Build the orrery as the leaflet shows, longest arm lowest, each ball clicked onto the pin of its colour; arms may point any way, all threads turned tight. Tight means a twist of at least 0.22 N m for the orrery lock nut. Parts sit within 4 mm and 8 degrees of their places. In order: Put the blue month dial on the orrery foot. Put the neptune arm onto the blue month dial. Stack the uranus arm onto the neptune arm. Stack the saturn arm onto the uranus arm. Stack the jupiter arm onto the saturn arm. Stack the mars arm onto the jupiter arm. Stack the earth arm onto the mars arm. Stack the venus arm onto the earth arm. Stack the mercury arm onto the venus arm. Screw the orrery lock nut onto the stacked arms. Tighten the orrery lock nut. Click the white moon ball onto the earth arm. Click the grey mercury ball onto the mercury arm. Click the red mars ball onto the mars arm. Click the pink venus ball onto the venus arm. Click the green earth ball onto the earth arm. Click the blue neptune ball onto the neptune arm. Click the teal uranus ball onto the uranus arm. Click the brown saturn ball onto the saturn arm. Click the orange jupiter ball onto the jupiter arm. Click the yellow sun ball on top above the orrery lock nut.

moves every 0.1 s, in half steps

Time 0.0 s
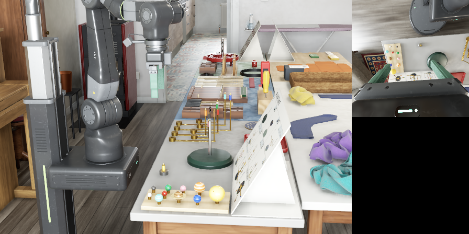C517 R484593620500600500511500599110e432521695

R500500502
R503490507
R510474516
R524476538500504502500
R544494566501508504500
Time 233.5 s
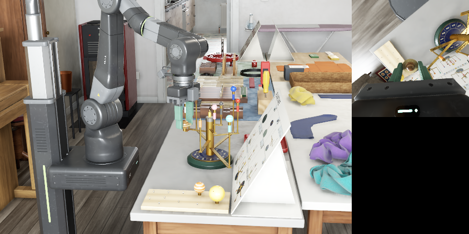C517 R504618619500600499559500580041e449524682

R514474602
R514476603
R514476603
R514476602
R514476602
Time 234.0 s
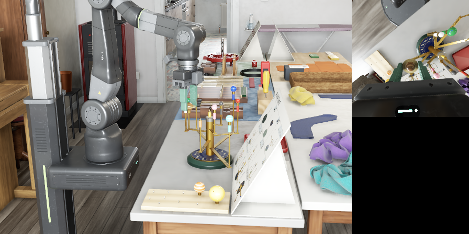C517 R508611647500600499559501580041e438521695

R514476602
R514476603
R514476603
R514476602
R514478602
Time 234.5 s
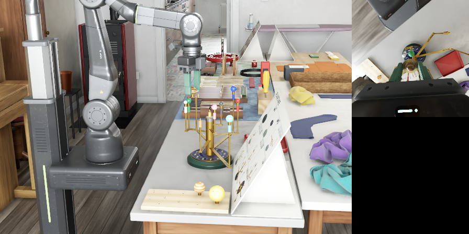C517 R512605674500600499559501580041e428520700

R516482604
R516486604
R516492602
R515508598
R514524587
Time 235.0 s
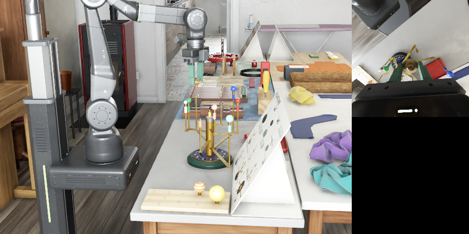C517 R516604702500600499559501580041e427520700

R509536556
R505538521
R502524502
hold
R500500500
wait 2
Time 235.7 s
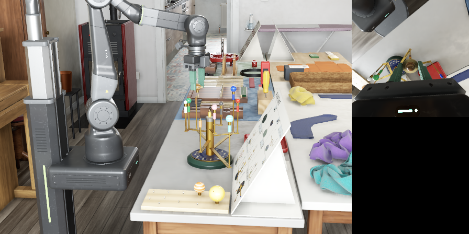C517 R517610707500600500559500580041e430520701

R500500500
hold
R500502498
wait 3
R493506505
R487512508
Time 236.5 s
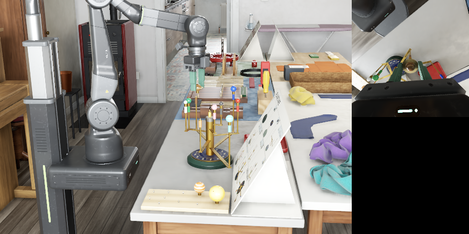C517 R517611707500600500559500580041e430520701

R489514506
R495512503
R500510500
R500508500
hold
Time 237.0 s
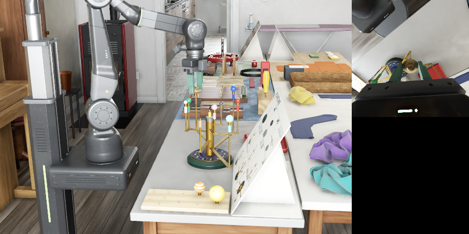C517 R515614708500600500559500580041e430520701

hold
R500498498
R503488496
R507482493
R509482491
R507490495
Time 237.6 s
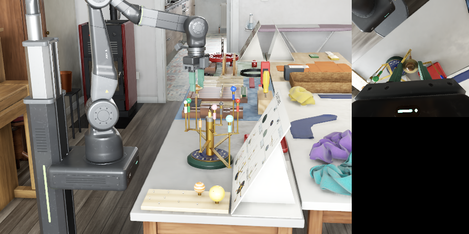C517 R517611707500600500559500580041e430521701

R502496498
hold
hold
R493508503501500496500
R489516506501500494500
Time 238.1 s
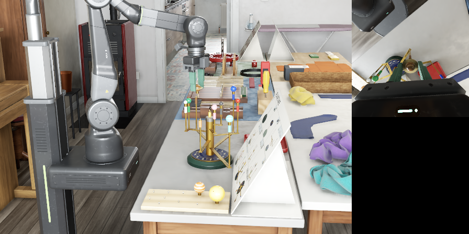C517 R516612707502600500559499580041e429520701

R491516507501500494500
R495512503
R500510500
R500508500
R500506500
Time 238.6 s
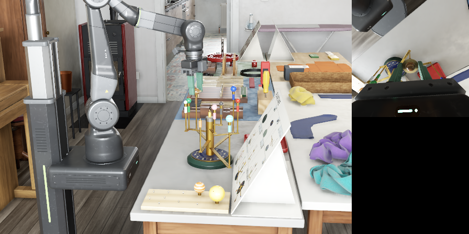C517 R516615708504600500559497580041e428520701

hold
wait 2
R500504500
R500510500
R500516500
R498520500
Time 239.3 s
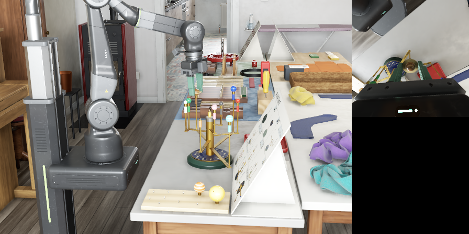C517 R516616708504600501559497580041e429520701

R500520500
R500516500
R500506500
R500496500
R498494500
hold
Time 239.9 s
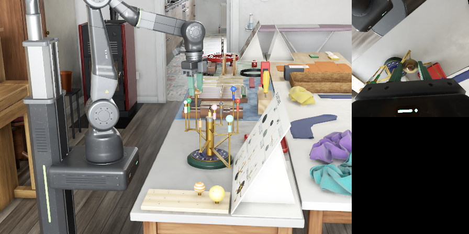C517 R516615707503600500559498580041e429521701

hold
R498494500500500500511
hold
hold
hold
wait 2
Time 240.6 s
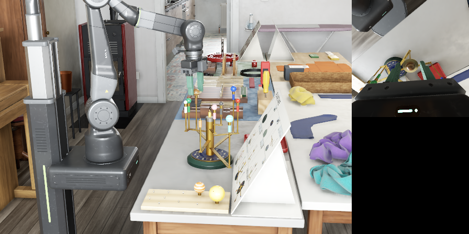C517 R516615707503600500559498580052e428520701

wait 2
R500480498
R499456492
R500444464
R499448431
R498466409
